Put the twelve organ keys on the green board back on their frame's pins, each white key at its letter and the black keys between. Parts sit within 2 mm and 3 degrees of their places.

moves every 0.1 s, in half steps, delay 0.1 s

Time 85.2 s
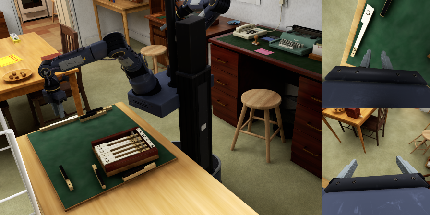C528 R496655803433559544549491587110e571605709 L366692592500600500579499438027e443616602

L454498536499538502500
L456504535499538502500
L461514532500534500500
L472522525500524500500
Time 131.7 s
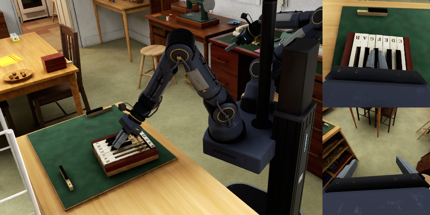C528 R579655681430559540543491590110e660605592 L438699531435569468456500590008e509595519

hold
hold
L502498501500500500510
L502498501500500500507
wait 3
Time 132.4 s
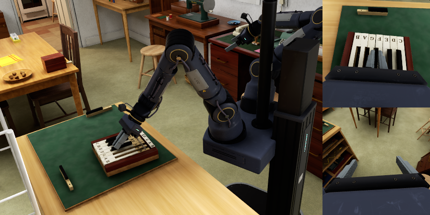C528 R579655681430559540543491590110e660605592 L438699531435569468456500590008e509595519

hold
L500494500
L500486500
L499476502
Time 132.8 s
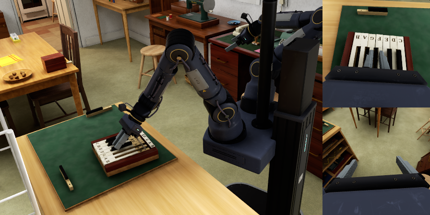C528 R579655681430559540543491590110e660605592 L438699531435569468456500590015e510595519

L500468500
L495470496500506500509
L488478492500512500500
L477488487500520500500
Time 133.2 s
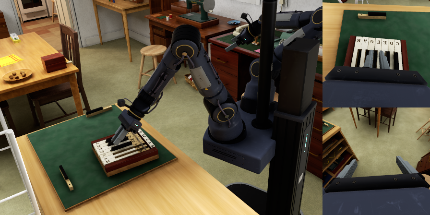C528 R579655681430559540543491590110e660605592 L438693531434569470458500591015e515592519

L468494482500530500500
L463498478500536500500
L459498477501538498500
L457498477501538498500
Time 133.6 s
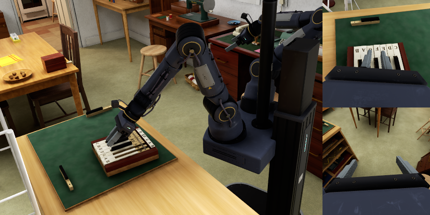C528 R579655681430559540543491590110e660605592 L431692528430569483476500597024e518591519

L459498477500540500500
L461500476500540500500
L463502476501538498500
L461500478501536498500
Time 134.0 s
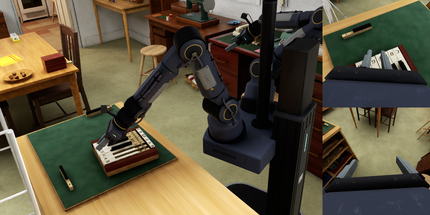C528 R579655681430559540543491590110e660605592 L422692523429570503505500600024e517593514

L459498475500536500500
L459496475500538500500
L459496475500538500500
L459498477500540500500
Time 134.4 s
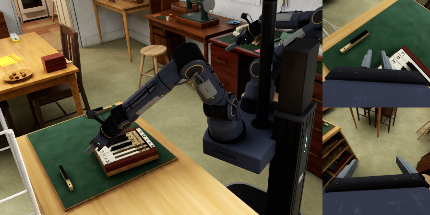C528 R579655681430559540543491590110e660605592 L414692518433571522531500595024e515602499

L456500479500540500500
L456500479500538500500
L459498477498538499500
L461498478498538499500
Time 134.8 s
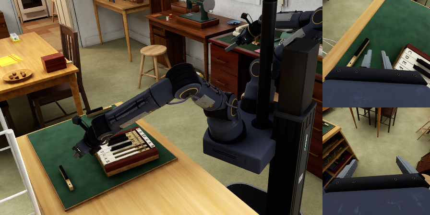C528 R579655681430559540543491590110e660605592 L405692513442571540557500582024e508615489

L461498478500538500500
L461502478500538500500
L464508481498534499500
L471512485498526499500
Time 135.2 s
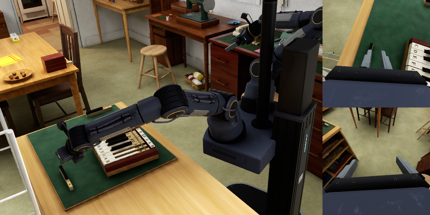C528 R579655681430559540543491590110e660605592 L396692508456572555578500563024e497630486

L482514490500518500500
L492510493499510502500
L497504497
hold
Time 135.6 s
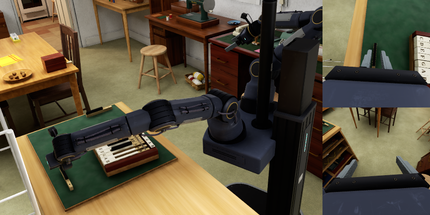C528 R579655681430559540543491590110e660605592 L391695505465572560586500550024e487641488

hold
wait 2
L504496501
hold
hold
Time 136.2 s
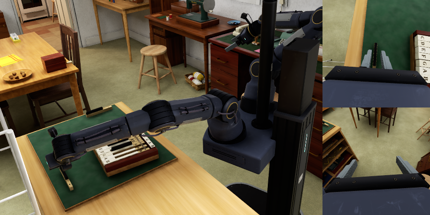C528 R579655681430559540543491590110e660605592 L391695505465572560586500550024e487641488

hold
L500508500
L500518500
L500528500501500498500
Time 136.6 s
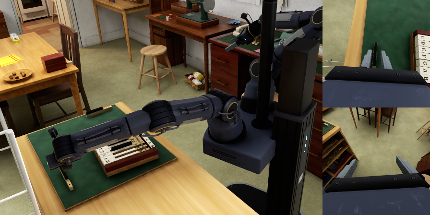C528 R579655681430559540543491590110e660605592 L391696505465572560586500550024e487642488

L500532500
L500530500
L502526501
L502520501
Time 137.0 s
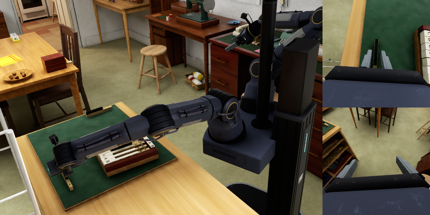C528 R579655681430559540543491590110e660605592 L391703505466572560586499550024e486645488

L502512501
L502504501
hold
L502498501500500500475
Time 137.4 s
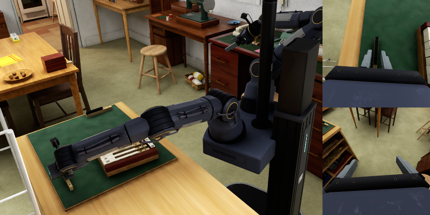C528 R579655681430559540543491590110e660605592 L391706505465572560586499550024e486647488

hold
hold
hold
hold
hold
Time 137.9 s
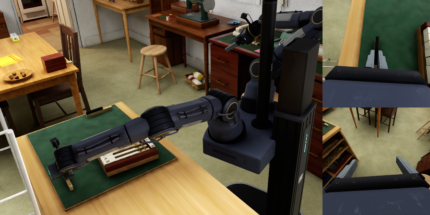C528 R579655681430559540543491590110e660605592 L391706505465572560586499550009e486647488

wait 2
L502478501
L501456502
L507432504500496500500
L515422506500490500500
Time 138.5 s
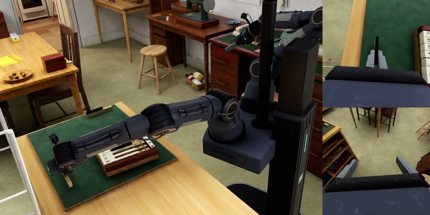C528 R579655681430559540543491590110e660605592 L391700505465572560586499551008e486645488

L526426510500480500500e554422487
L539446518500474500500
L548470521502468501500
L555488525502462501500
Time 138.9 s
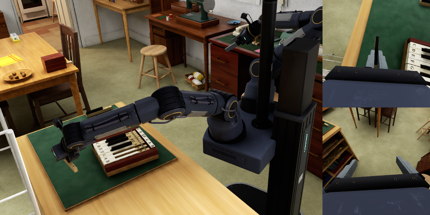C528 R579655681430559540543491590110e660605592 L397687507456572554577499563008e496629487

L558498523500460500500
L559500526500458500500
L557500525500460500500
L557500525500460500500
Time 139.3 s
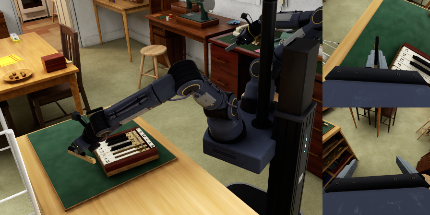C528 R579655681430559540543491590110e660605592 L409686512442572539555499584008e511611491

L557498525498460499500
L555498525499460498500
L555500525501460498500
L554500522500462500500
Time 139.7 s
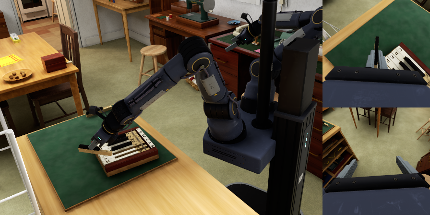C528 R579655681430559540543491590110e660605592 L420686517434572520528499596008e520597503

L541500516500474500500
L524500509500484500500
L515500506500488500500
L514500508500490500500
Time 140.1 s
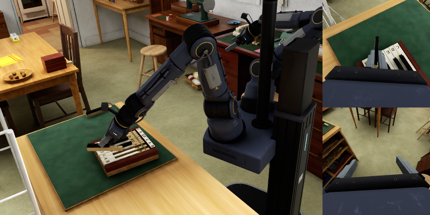C528 R579655681430559540543491590110e660605592 L428687520431572507510499599008e525591513

L514498508500490500500
L515500506500490500500
L514498508500490500500
L519496508500486500500
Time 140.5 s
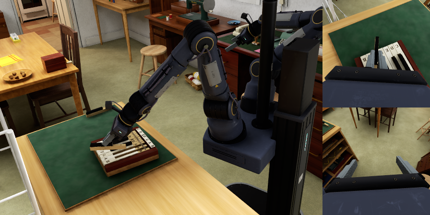C528 R579655681430559540543491590110e660605592 L431687521430572502503499600008e526589518

L528496511498480499500
Re500502500 L535500515499474498500e520492516
L543504517499470498500e526500516
L550502521500466500500
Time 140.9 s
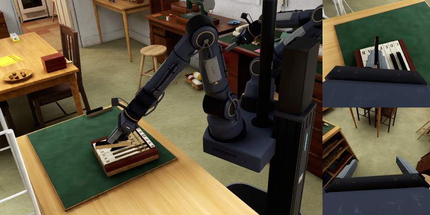C528 R579655681430559540543491590110e660603593 L436687524431572492488500599008e528586521

L556498523500460500500
L552508522500462500500
L537512517500470500500
L526512512500480500500
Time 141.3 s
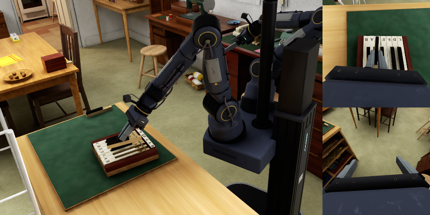C528 R579655681430559540543491590110e660605592 L447688528435572474462500593008e532586523

L515510506501490498500
L505506504
hold
hold
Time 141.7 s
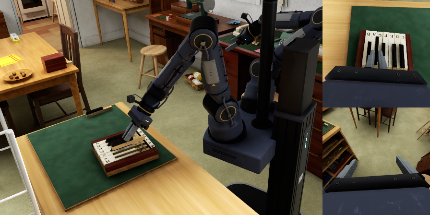C528 R579655681430559540543491590110e660605592 L449689529438572470456500590008e529587522

hold
hold
hold
L500500500
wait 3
L502502501499498502500
L503506503
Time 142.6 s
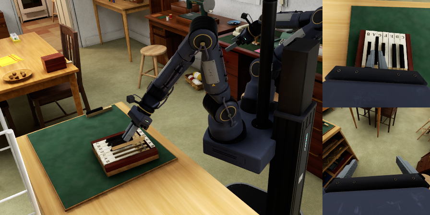C528 R579655681430559540543491590110e660605592 L449689529438572470456500590008e529587522

L503510503
L502514501
L500516500
L500520500
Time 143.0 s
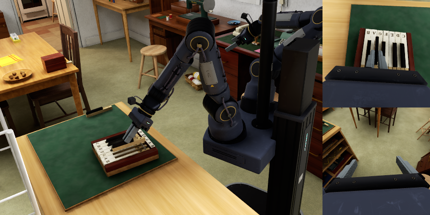C528 R579655681430559540543491590110e660605592 L450692529438572469456500590008e526588521

L502520501
L502520501
L500520500
L500518500
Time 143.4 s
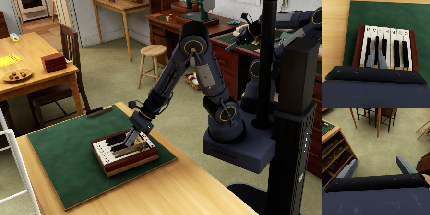C528 R579655681430559540543491590110e660605592 L450696529438572469456500590008e521590519

L500512500
L502508501
L500504500
hold
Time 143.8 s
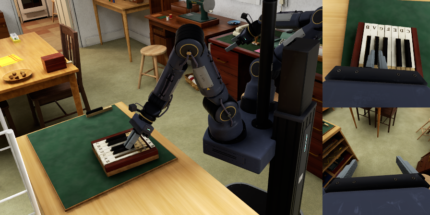C528 R579655681430559540543491590110e660605592 L450699529438572469456500590008e517591518

hold
L502500501500500500510
L502500501500500500507
hold
hold
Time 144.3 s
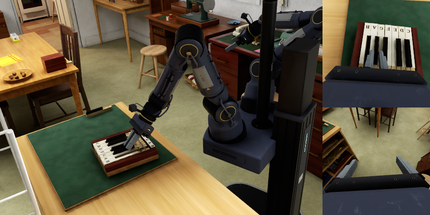C528 R579655681430559540543491590110e660605592 L450699529438572469456500590018e517592518

L500498500
L500490500
L499478502
L499468504
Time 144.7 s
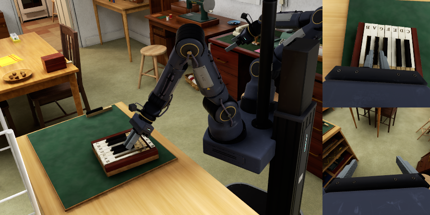C528 R579655681430559540543491590110e660605592 L450698529438572469456500590015e518591518

L498466508500500500509
L489474522
L479484542500498500500
L468494566
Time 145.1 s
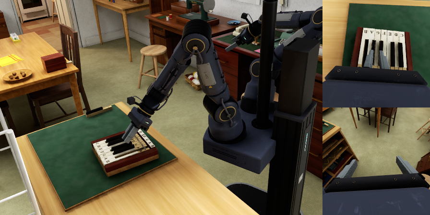C528 R579655681430559540543491590110e660605592 L448692533438572469455500590015e523589520

L460498584499498502500e415538491
L455500593e400548499
L455500595499498502500
L454498599499498502500
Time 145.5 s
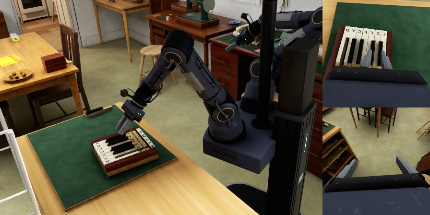C528 R579655681430559540543491590110e660605592 L440692550438571468454500589024e507596519

L453500601
L451500600500498500500
L452500598499498502500
L454498597499498502500
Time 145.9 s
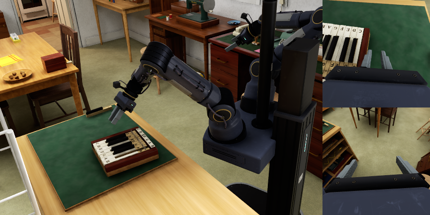C528 R579655681430559540543491590110e660605592 L429692572438571466452500588024e489606528

L454498599499498502500e446554569
L453498601
L454500599499498502500
L454498599
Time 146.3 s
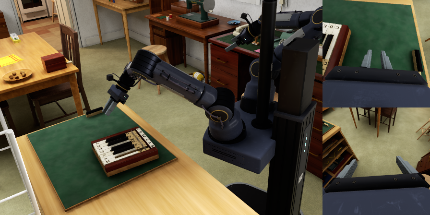C528 R579655681430559540543491590110e660605592 L419692592439571465451501587024e477617542

L452498596501498502500
L452496596
L454498597
L457504587499498502500
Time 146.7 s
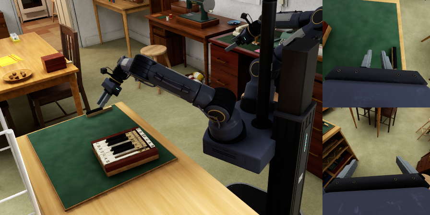C528 R579655681430559540543491590110e660605592 L409692614439570464449500586024e473628562

L463510575
L474514553
L485512531
L492506512
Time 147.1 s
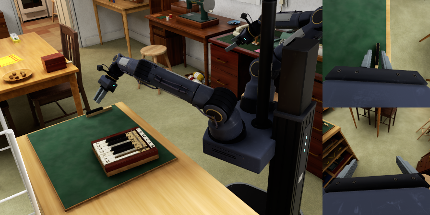C528 R579655681430559540543491590110e660605592 L403695628439570463448501586024e474640580

hold
hold
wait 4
L501498496
hold
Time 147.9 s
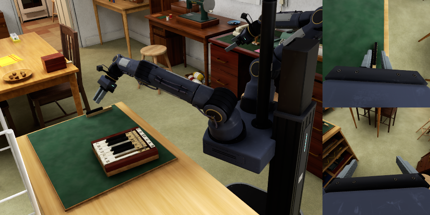C528 R579655681430559540543491590110e660605592 L402695629439570463449500586024e475642582

hold
hold
L501506498
L501518496
L499528496499500502500
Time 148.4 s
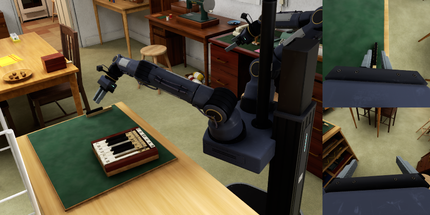C528 R579655681430559540543491590110e660605592 L402696628439570463449500586024e475642582

L499532498
L501532498
L502528499
L502518499
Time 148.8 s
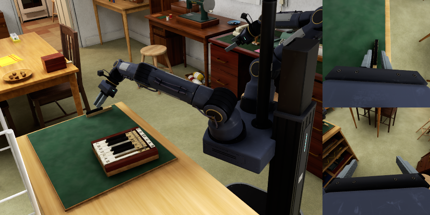C528 R579655681430559540543491590110e660605592 L402702628438569463449500586024e474645582

L502510499
L501504498
hold
hold
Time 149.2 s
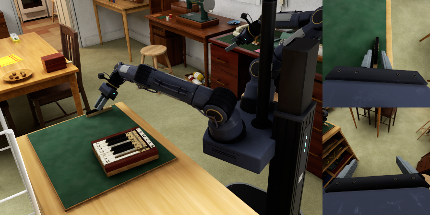C528 R579655681430559540543491590110e660605592 L402705628438569463449500586024e473646582

L502498499502500501475
hold
hold
L500498500
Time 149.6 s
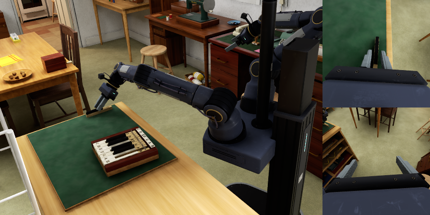C528 R579655681430559540543491590110e660605592 L402705628438569463449499586024e473646582

hold
hold
hold
hold
L501480498
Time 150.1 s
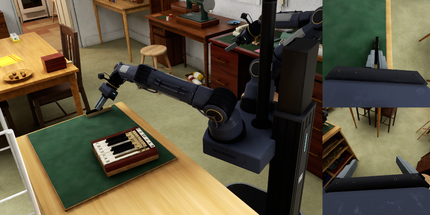C528 R579655681430559540543491590110e660605592 L402705628438569463449499586008e473646582

L503458497
L507434490
L513424477
L522428454500502500500
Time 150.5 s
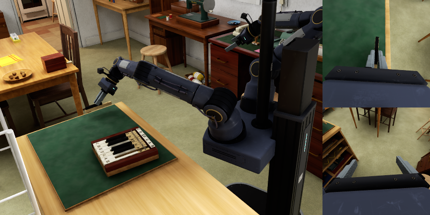C528 R579655681430559540543491590110e660605592 L403696627438569464449499586008e474642580

L533444433
L541466412e498438403
L545490405
L549498398500502500500
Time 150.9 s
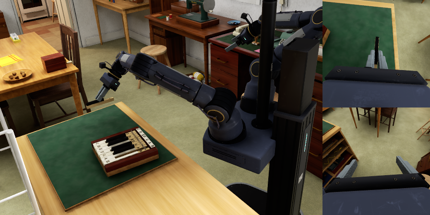C528 R579655681430559540543491590110e660605592 L410686612437569464450499587008e474628565

L551500400
L551500398499502498500
L550500396499502498500
L549500400
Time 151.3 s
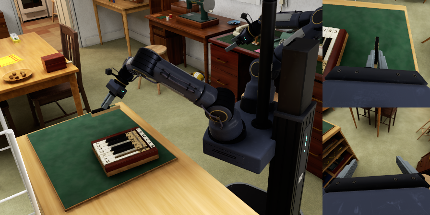C528 R579655681430559540543491590110e660605592 L420686591436569466452499588008e478616545

L551500400
L551500400500502500500e559454430
L551498400e568452433
L549498400501502498500
